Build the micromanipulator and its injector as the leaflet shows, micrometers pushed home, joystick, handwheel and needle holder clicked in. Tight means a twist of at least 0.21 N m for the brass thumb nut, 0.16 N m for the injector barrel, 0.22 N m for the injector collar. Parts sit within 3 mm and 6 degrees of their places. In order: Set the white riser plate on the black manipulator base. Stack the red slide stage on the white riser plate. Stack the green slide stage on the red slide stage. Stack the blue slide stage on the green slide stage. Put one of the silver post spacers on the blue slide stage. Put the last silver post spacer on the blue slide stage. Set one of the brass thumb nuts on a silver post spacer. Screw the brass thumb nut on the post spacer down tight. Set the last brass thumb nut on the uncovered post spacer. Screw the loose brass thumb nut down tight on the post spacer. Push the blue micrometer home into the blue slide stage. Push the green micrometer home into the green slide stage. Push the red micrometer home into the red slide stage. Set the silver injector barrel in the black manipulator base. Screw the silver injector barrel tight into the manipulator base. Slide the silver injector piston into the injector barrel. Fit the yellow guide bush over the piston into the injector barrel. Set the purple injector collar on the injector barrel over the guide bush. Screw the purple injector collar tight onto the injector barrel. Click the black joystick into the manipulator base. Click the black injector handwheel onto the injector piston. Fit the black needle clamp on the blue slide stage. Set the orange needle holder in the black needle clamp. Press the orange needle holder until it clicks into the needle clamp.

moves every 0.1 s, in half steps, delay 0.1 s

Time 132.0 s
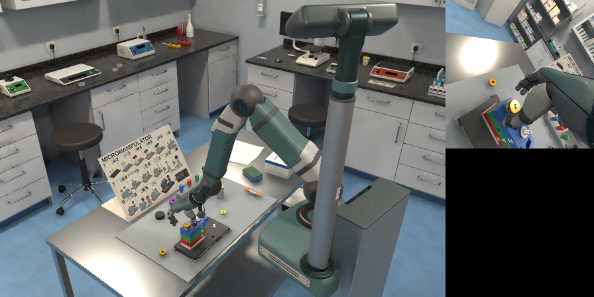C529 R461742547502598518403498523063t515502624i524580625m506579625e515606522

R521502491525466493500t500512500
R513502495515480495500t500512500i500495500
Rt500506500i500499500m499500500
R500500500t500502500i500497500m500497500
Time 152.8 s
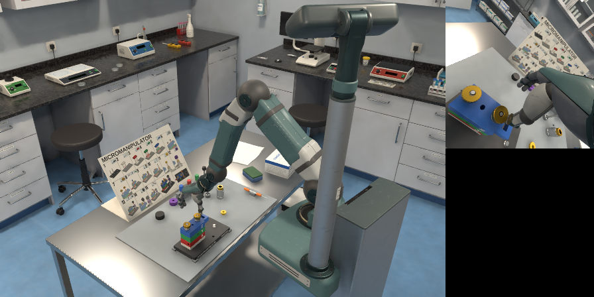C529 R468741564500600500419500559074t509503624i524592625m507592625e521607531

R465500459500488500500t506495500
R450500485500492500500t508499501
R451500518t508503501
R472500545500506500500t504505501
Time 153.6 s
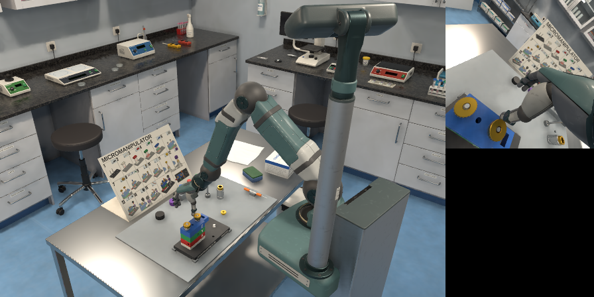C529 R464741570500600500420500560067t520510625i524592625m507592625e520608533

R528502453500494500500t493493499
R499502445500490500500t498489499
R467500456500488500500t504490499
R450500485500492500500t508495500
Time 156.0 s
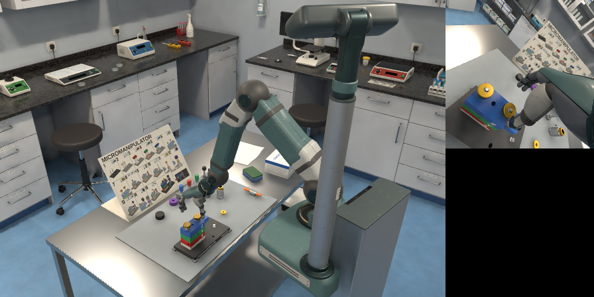C529 R468741562500600500418500558075t509502624i524592625m507592625e520607530

Rt505499500
Rt504500500
R491500492500496500500
R472500473500490500500
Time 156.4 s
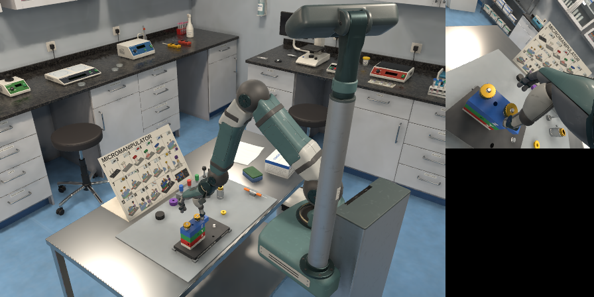C529 R467741562500600500418500557076t514500624i524592625m507592625e520607530

R456500477500490500500t502501501
R446500503t501502501
R469500543500504500500
R517500577500516500500
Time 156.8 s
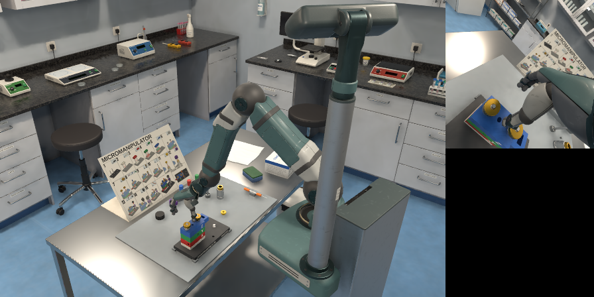C529 R459741564500600500417500555075t521502625i524592625m507592625e517609530

R554498568500518500500
R568500520500512500500t491497499
R538500462500498500500t494494499
R483500421500484500500t499498499
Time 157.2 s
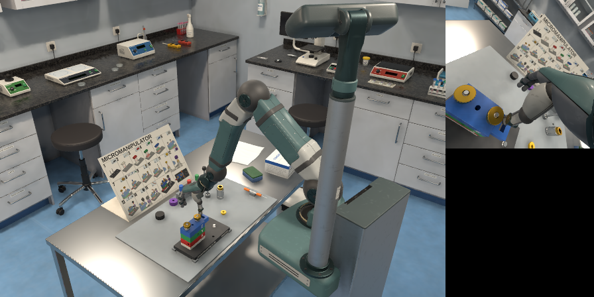C529 R468741565500600500420500559076t512501624i524592625m507592625e521607533

R446502432501480498500t500499500
R436500482t506503501
R465500537500502500500t504504501
R517500577499516502500t501502500
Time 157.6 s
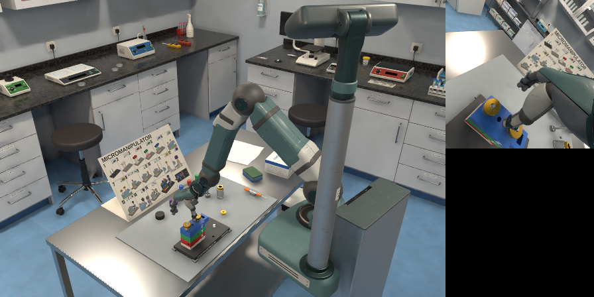C529 R459742565501600500417501555075t521502625i524592625m507592625e517609530

R552498568499520502500
R566500519
R538500462502496501500t494494499
R485500422502482501500t498498500
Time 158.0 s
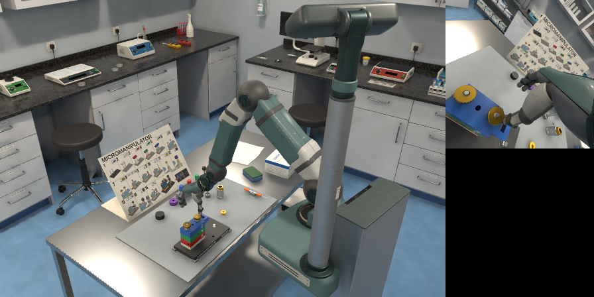C529 R469741567499600500420500561074t515503624i524592625m507592625e521607533

R447502434501480498500t500499500
R436500482t507502501
R463500536500504500500t505505501
R516500576499516502500t502503500
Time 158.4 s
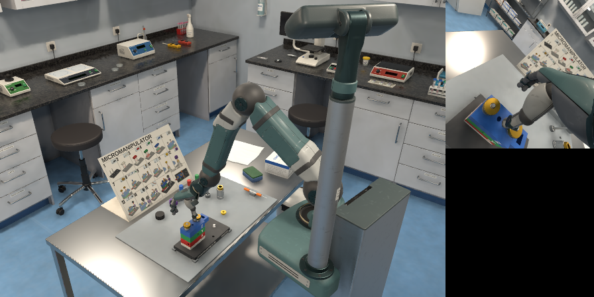C529 R459742563500600500416500554076t517501624i524592625m507592625e517609530

R552498568499520502500t499501500
R564500523
R538502462500496500500t489493500
R484500419501482498500t496497500
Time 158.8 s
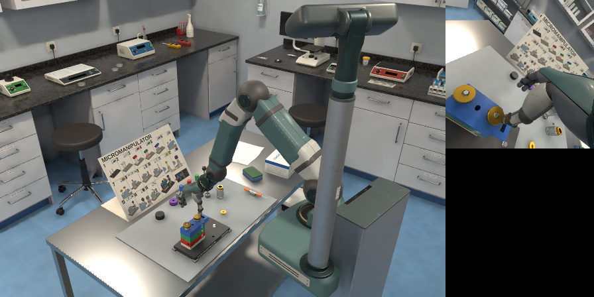C529 R469741568499600500421500561074t515503624i524592625m507592625e521607533

R446500432501480498500t499499500
R436500482t506502500
R465500537499504502500t504504500
R516500576499516502500
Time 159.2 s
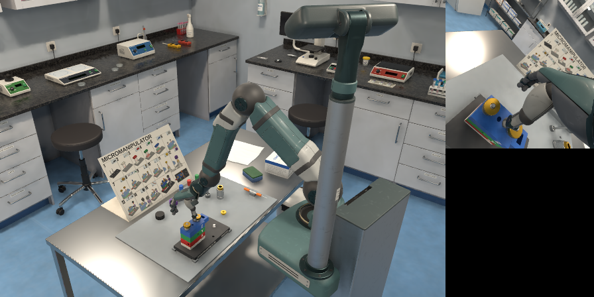C529 R459742563500600500416500555077t518500624i524592625m507592625e517609530

R552500568500518500500t498502500
R564502523500510500500t486502501
R540504463500496500500t485493500
R485498418502482501500t493495500
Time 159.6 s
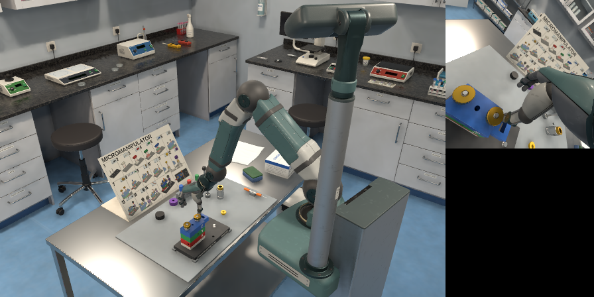C529 R469742568499600499421500561073t516504624i524592625m507592625e521608533

R446500427501480498500t498498500
R435500479500488500500t507501501
R464500539500502500500t505504501
R517500579500516500500
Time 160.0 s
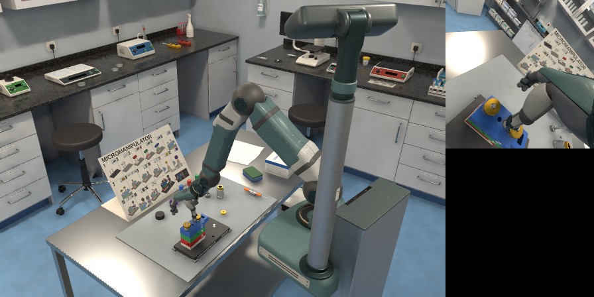C529 R459742565500600500417500556079t524498624i524592625m507592625e517609530

R553500566500518500500
R562500522500510500500t486503500
R548504468500498500500t485494499
R507500433502488501500t492494499
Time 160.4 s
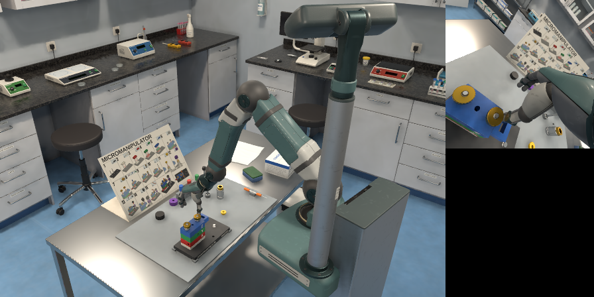C529 R469742569500600499421500561073t517504624i524592625m507592625e521608533

R481500438501486498500t497498500
R485500470
R496500494500498500500t503501500
hold
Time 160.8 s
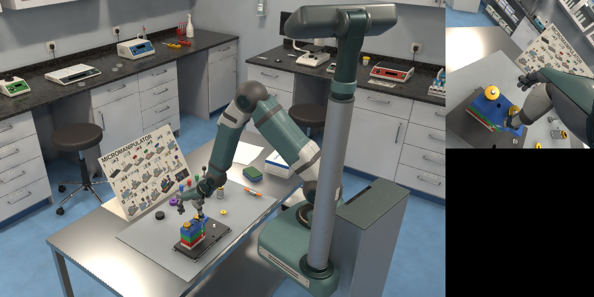C529 R467742561500600500417500556076t514501624i524592625m507592625e519607530

Rt502501500
R502500496505494498500i500487500m500488500
R509500493513480495500t500500501
R517500490521468491500i500488500m500488500
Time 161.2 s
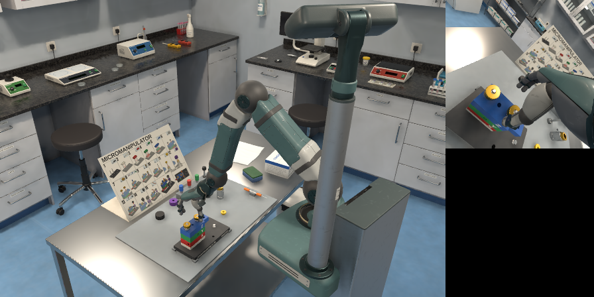C529 R468742560502600506412499548065t515501625i524580625m507582625e519607529

R523500486527460488500t500505500i500501500m500501500
R523502486529460488500t500510500i500502500m500502500
R521502487526464489500t500507499i500497500m500495500
R515502491518474493500t500511500m500495500
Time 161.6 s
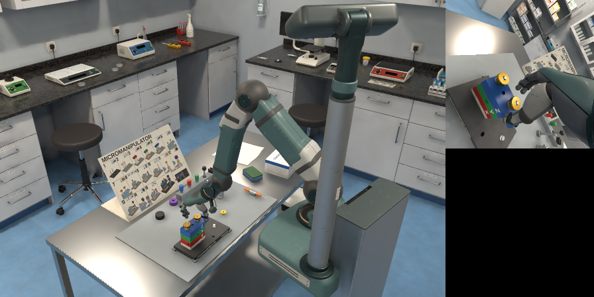C529 R473742558506596527403499522054t515510624i524578625m507579625e519606528

R509500495510486496500t500505500i500495500m500495500
R503500499503496499500t500505500m500498500
Rt500504500
Rt499500500
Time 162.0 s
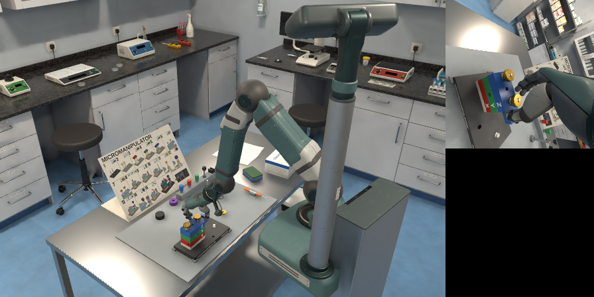C529 R473742558506595529402500519045t516516624i524575625m507576625e519606528

Rt500508499i499495499m500495499
Rt500505500i500495500m500495500
Rt500505500i500496500m500495500
Rt500504500i500497500m500496500
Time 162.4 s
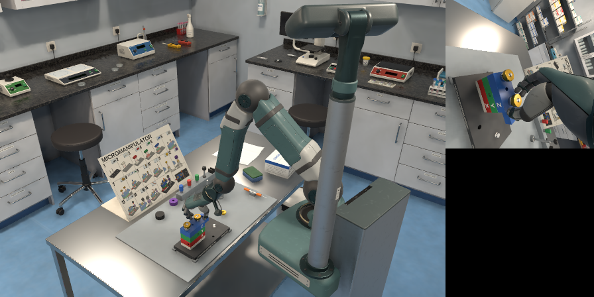C529 R473742558506595529402500519035t515521624i524571625m507571625e519606528

Rt500504500i500496500m500495500
Rt500504500i500496500m500496500
Rt500504500i500496500m500496500
Rt500504500i500496500m500495500
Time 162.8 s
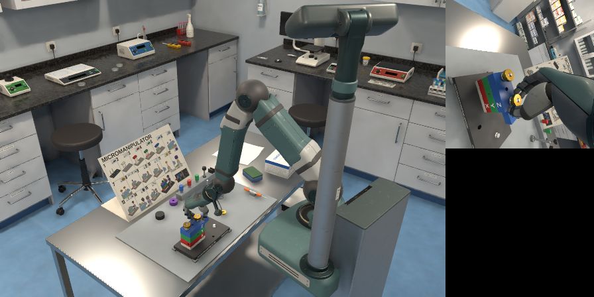C529 R473742558506595529402500519025t516526624i524566625m507566625e519606528

Rt500504500i500496500m500500501
Rt500504500i500496500m500501500
Rt500506498i500498499m500496498
Rt501517495i499492498m499489496
Rt502523492i498489496m499486495
Rm499488495
